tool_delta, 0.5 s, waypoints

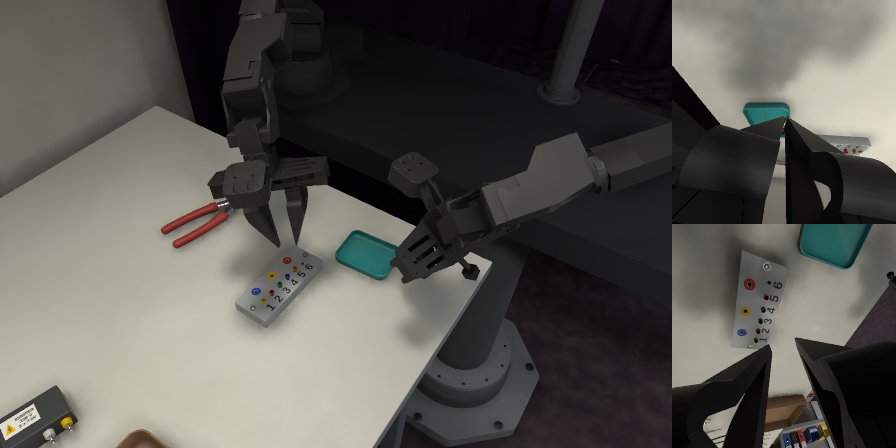R -71 521 483, 17 94 -31, 98 -19 -3, 23. L 96 565 475, -37 86 34, -74 -6 -67, 3. Camera 1433, 0 71 70, 100 1 0

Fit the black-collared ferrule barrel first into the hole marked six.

R462507469474485515500 L474551494488466492497
